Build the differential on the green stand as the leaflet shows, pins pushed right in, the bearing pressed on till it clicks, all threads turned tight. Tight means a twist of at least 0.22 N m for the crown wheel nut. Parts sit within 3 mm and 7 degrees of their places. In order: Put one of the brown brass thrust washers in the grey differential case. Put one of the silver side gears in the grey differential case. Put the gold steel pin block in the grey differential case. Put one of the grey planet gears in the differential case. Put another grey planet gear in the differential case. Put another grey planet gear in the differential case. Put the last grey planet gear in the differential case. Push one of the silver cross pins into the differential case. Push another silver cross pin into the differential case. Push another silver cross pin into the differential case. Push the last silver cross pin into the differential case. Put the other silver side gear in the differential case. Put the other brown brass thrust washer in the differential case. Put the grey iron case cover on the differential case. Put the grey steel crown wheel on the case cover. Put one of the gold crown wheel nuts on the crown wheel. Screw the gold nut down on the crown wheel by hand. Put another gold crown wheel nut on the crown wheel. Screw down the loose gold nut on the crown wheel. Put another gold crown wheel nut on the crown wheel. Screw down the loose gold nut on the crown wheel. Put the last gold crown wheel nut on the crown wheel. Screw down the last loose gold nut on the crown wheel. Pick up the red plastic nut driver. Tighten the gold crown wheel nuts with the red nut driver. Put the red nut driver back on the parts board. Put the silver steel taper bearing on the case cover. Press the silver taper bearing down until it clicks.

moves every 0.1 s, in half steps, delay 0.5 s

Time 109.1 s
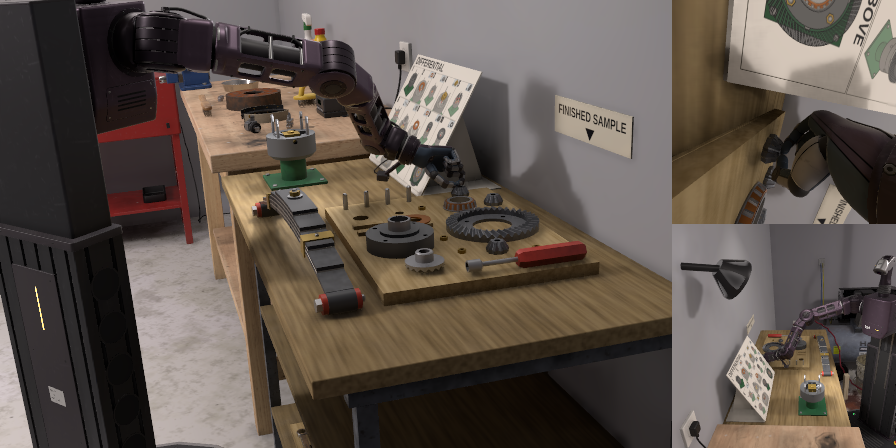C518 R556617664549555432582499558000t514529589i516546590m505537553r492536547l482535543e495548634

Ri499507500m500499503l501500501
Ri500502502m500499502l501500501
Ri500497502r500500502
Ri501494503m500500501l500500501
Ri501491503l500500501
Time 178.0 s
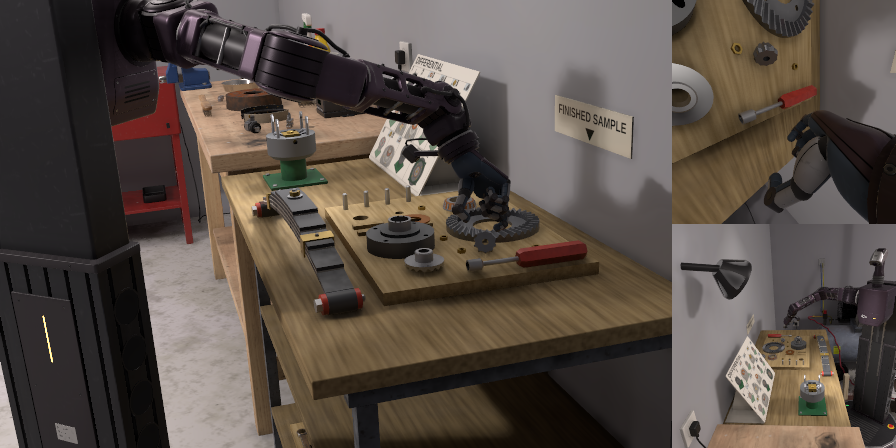C518 R549601546489573433583543534031t513509591i513569591m505537563r492534556l482532550e482533534

R513496574522460523500
R513496574522460523500
R511498574520458524500
R510500573520460524500
R510508566519464522500
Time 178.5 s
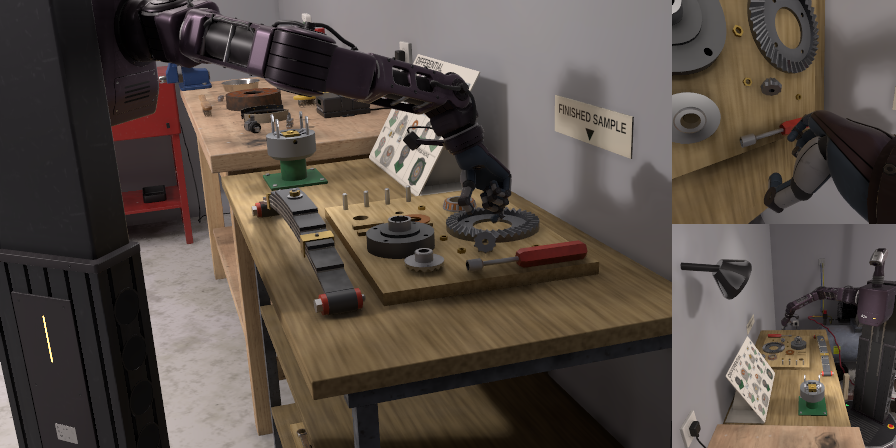C518 R552601559494580441565548559031t513509591i513569591m505537563r492534556l482532550e487532538

R510516557517468516500
R506520539512478512500
R503516525508488507500
R501510511
R497502504502498499500
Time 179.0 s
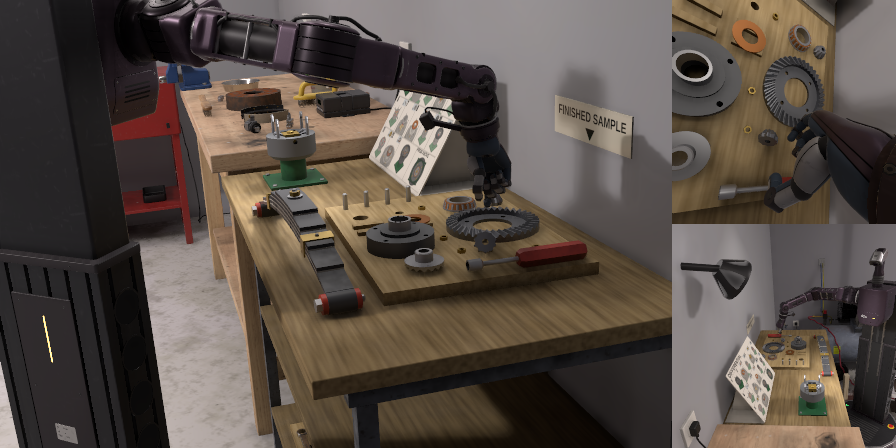C518 R555601578495589455529545585031t513509591i513569591m505537563r492534556l482532550e498530551

hold
hold
hold
hold
hold
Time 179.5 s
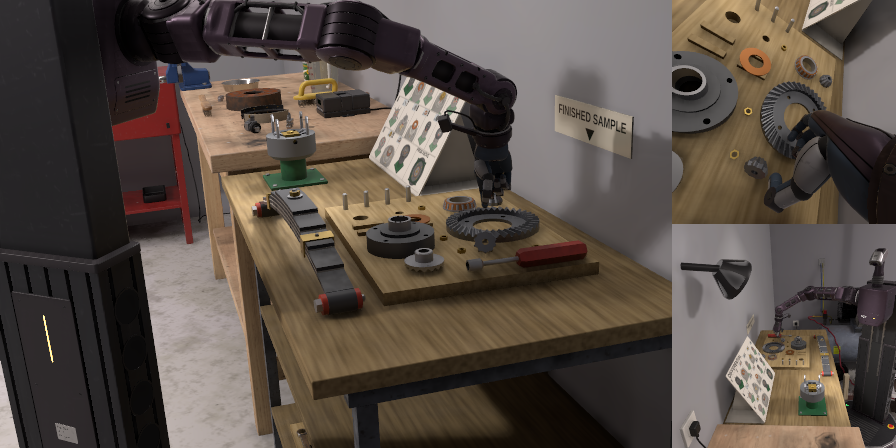C518 R557605586494592461513540591031t513509591i513569591m505537563r492534556l482532550e503526561

R494496501
hold
hold
hold
hold
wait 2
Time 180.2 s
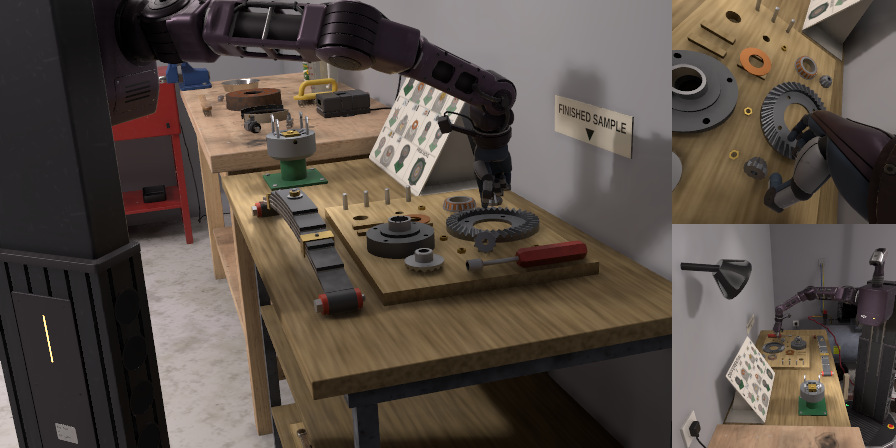C518 R557605586495592461513539591031t513509591i513569591m505537563r492534556l482532550e503527560

Rt500500501i500501502
Rt501497506i499505508
Rt501491511i499512512
Rt500484511i500515510
Rt501483507i501512505
Ri501508501
Rt500495500
Rt499499500
hold
Rt499512501i500488502
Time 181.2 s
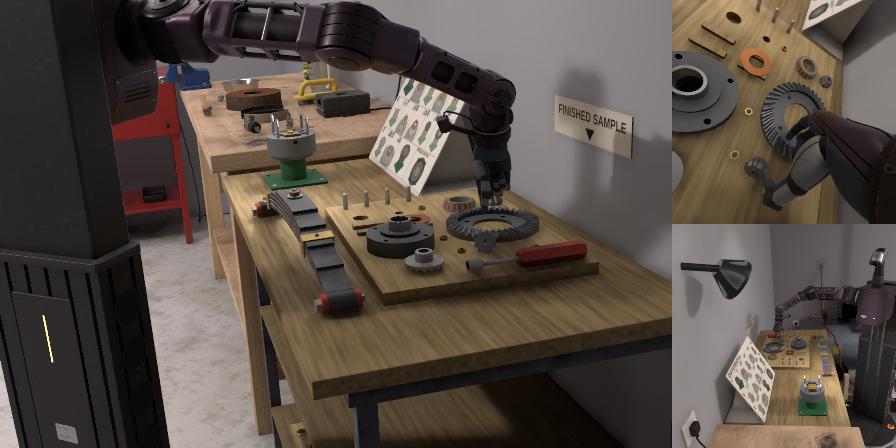C518 R557605586495592461513539591050t513498603i512584604m505537563r492534556l482532550e503527560

hold
Rt499512501i500488501
Ri500490500
Rt500505499i500490500
Rt500509500i500489500
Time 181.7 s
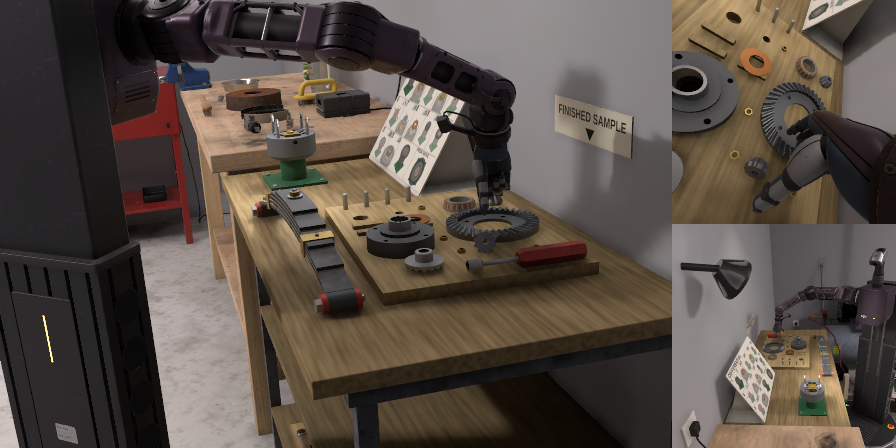C518 R557605586495592461513539591059t513491604i512587604m505537563r492534556l482532550e503527560

Rt500510500i500489500
Rt500509500i500495500
Rt500507500i500494500
Rt500498499i500496499
Rt501504499i501489498m500500499r500500499
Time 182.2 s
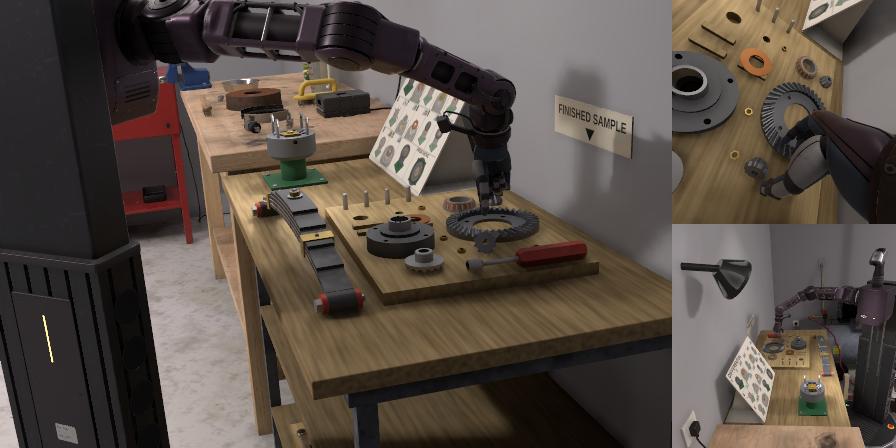C518 R557605586495592461513539591034t512506605i513568606m505537563r492534556l482532550e503527560

Rt500505500i500499500m501500500r500499500
Rt500505500
Rt500501500i500502500m500500501
R495506498500498500500t500502500i500501500
R493522490500496500500
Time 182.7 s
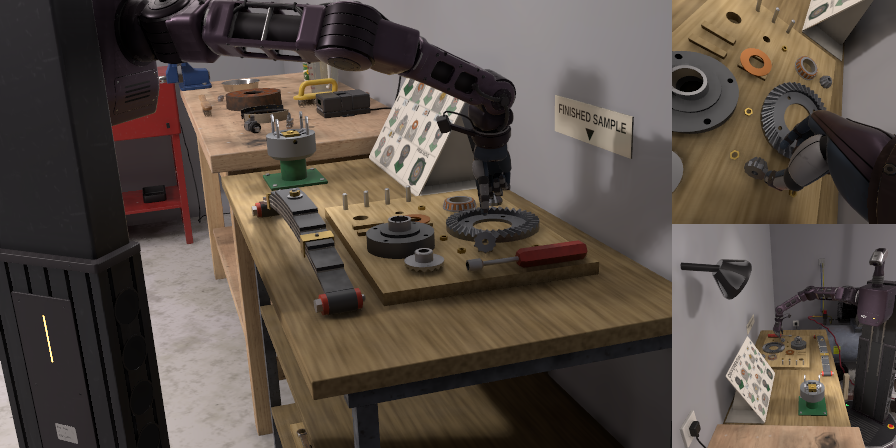C518 R557605586495592461513539591022t513513604i513558605m505537562r492534555l482532550e503527560

R492532484500492500500
R493536481500492500500
R493532486
R495528489500498500500
R496522491
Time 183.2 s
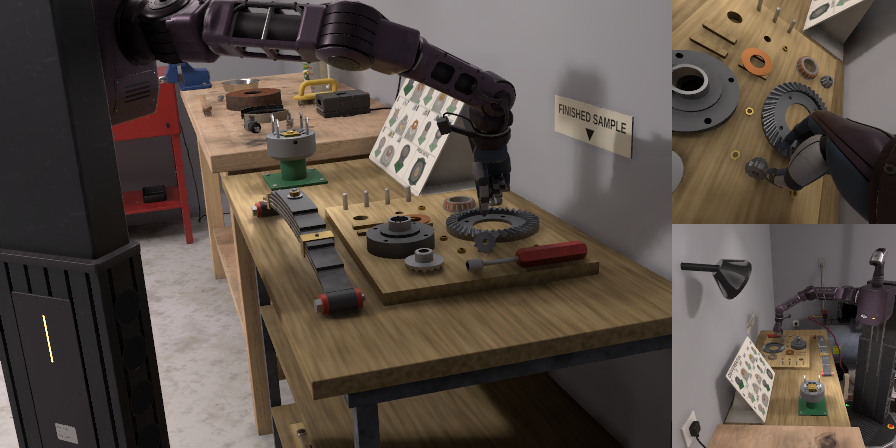C518 R556607585495592461512539591016t513519605i513558605m505537563r492533556l482532550e503526561

R496520491
R495514494
R496506497499500498500
hold
hold
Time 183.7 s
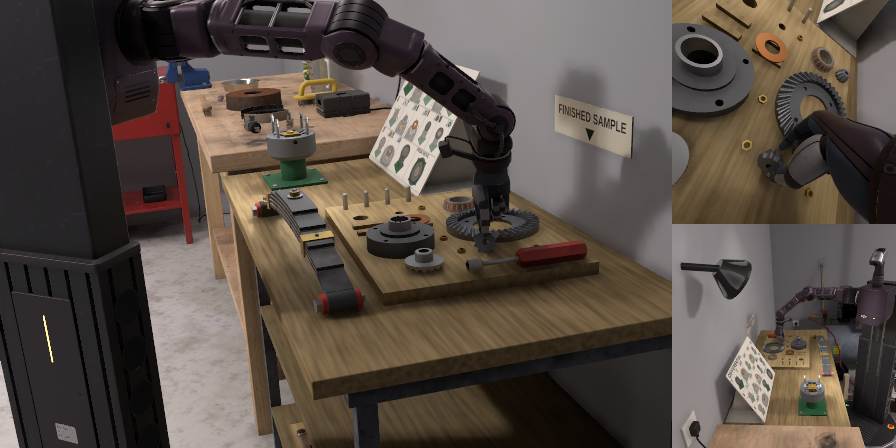C518 R556615581496592461508539592015t513520605i513559605m505537563r492533556l482532550e505526566

Rt500505500i500496500
hold
Rt500505500i500496500
Rt500505500i500495500
Rt500504500
Rt500504500i500495500
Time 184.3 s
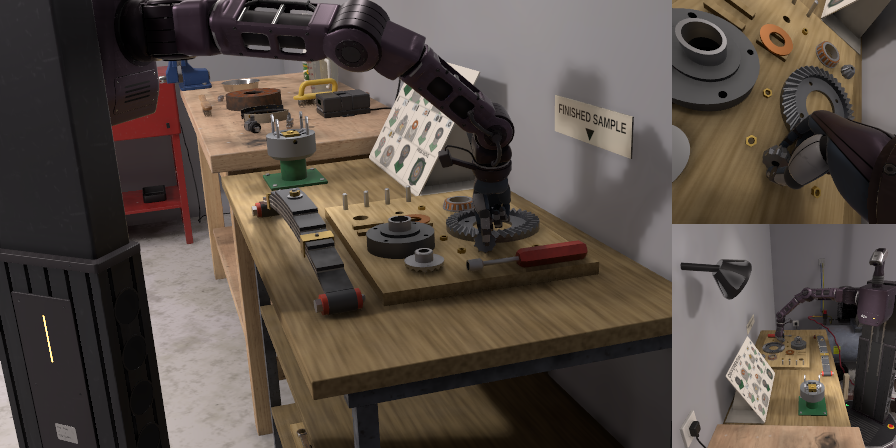C518 R556618580497592461508539592014t513520605i513558605m505537563r492533556l482532550e506527569

Rt500501500i500499500
Rt500507498i501493498m500500499r500500499
Rt501512495i502488495m500500497r500500497l501500498
Rt501516494i502484494
R495488503m500500497
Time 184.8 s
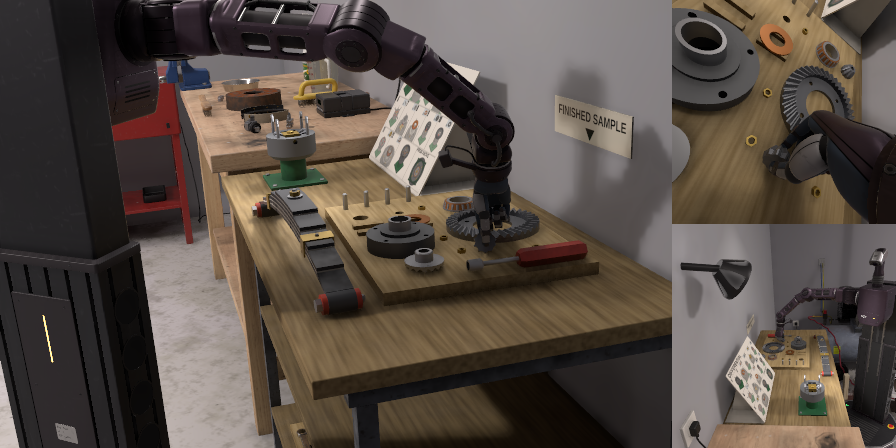C518 R556618580497592461508539592005t513527605i513553606m505537563r492533556l482532550e506527569

R495474503m500500497r500500498l501500498
R493460503t501509497i502491497r500500498
R494452505501500502500t501506498i501494498m500500497r500500498l500500498
R491446509t501508498i501492498r500500498l500500498e485496459
R490442511t501510497i501490497m500500497r500500498e484492463
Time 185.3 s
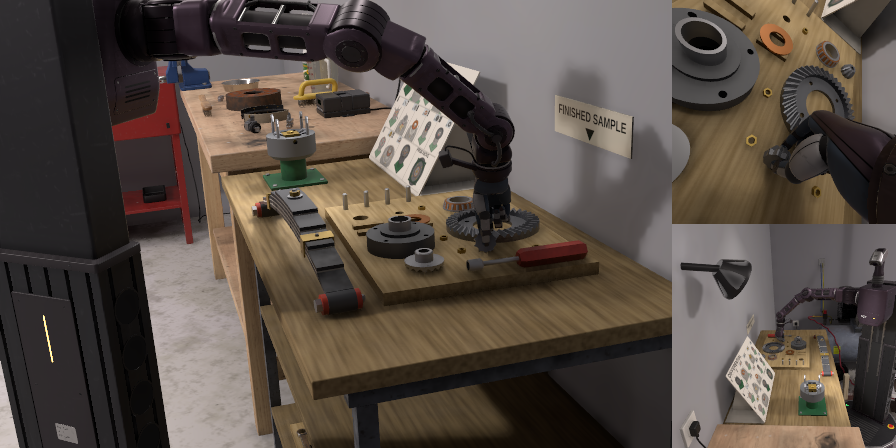C518 R556617580497592461508539592001t513530604i513550605m505537560r492533553l483532548e506527568

R485430520502498499500t501512496i502488496r500500498l500501498
R481412529t501513496i502486495m500500498r500501498
R478398537503498501500t502515495i503485494m500500498e484484466
R475392541503498501500t502516494i503484493l500501499e489478477
R468402553503496501500m500501498r499501499e491486486
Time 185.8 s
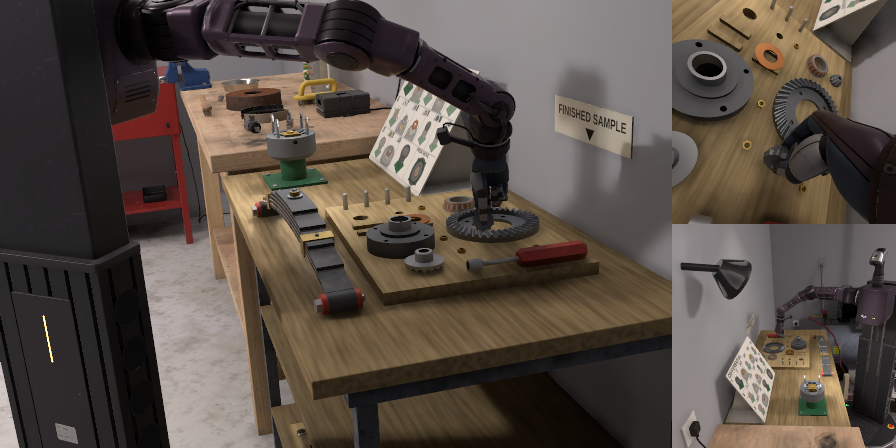C518 R555606582496592461508539592002t513529604i513550605m505537556r492533550l483533545e502526557

R460420568504496500500e500492496
R451444583505494502500e507492505
R446472595507494501500e511494514
R442490601507494501500e517498521
R440496602508494503500
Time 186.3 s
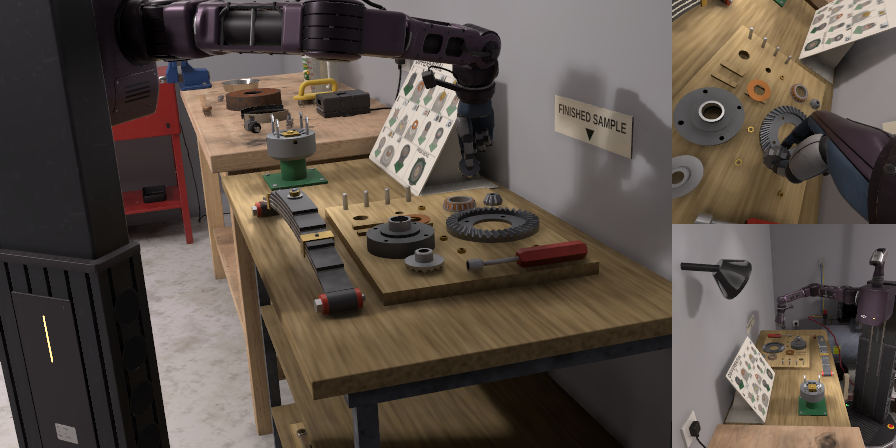C518 R549581591498593464506536593001t513530604i514550605m505537553r492534548l482534543e497522549

R439498600508494503500
R439500600509494500500
R439500600509494500500
R439498600509494500500
R440498602507494501500
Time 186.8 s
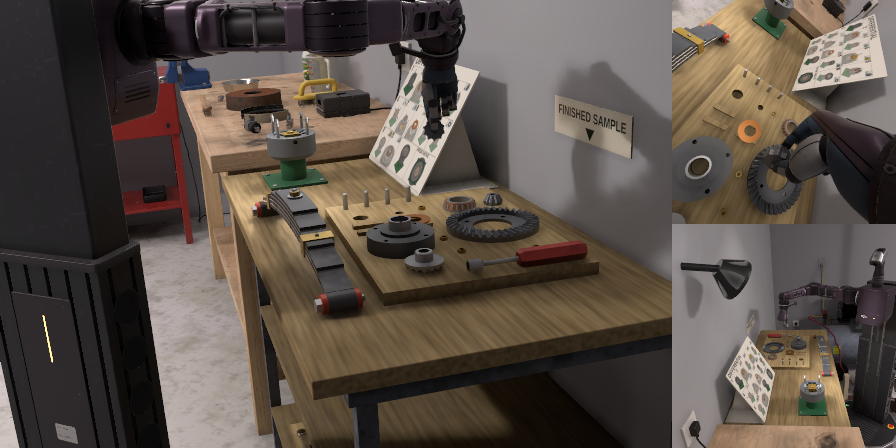C518 R536574615499595469501531595001t513530604i514550605m505538552r491535548l482534543e499521553

R440498602507494501500
R439500600510494502500
R440498597509494500500
R441498599509494500500
R439498600507494501500
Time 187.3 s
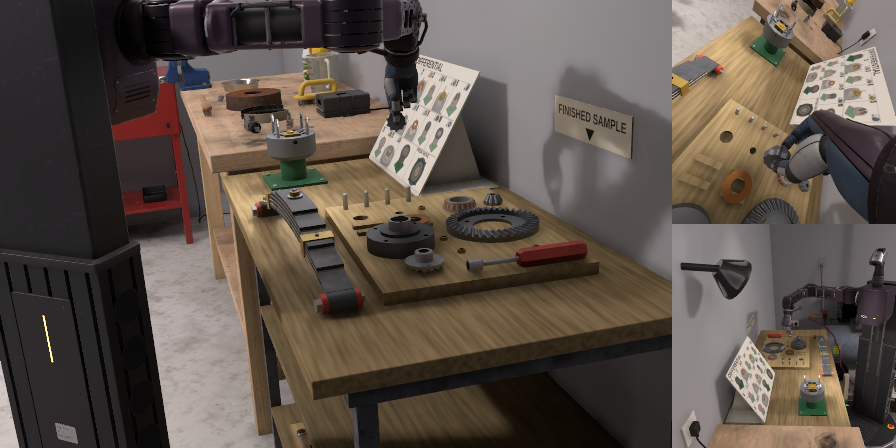C518 R521574641500597475496525597001t513530604i514550605m505538552r491535548l482534543e505522566

R441498599507494501500e507498588
R441498599509494500500
R440498597509494500500
R439498598509494500500
R439498600509494500500
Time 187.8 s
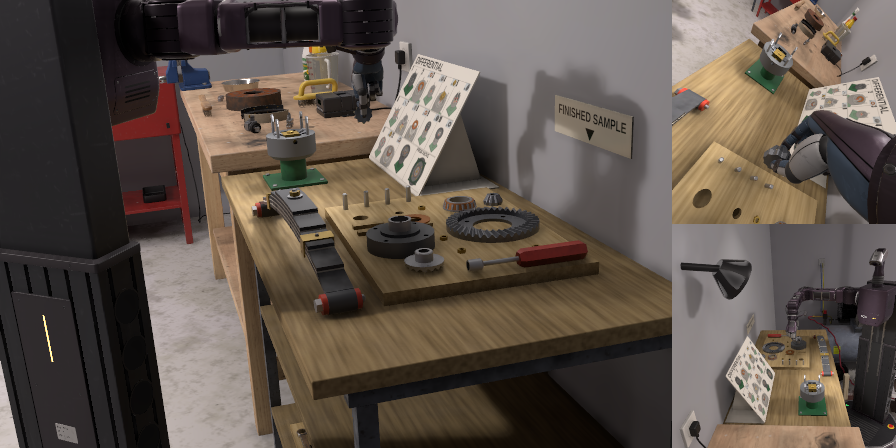C518 R506574667500598482490518598001t513530604i514550605m505538552r491535548l482534543e510523586

R439498600509494500500
R440498597509494500500
R441498595509494500500e466502585
R439502596509496500500
R440508597509496500500
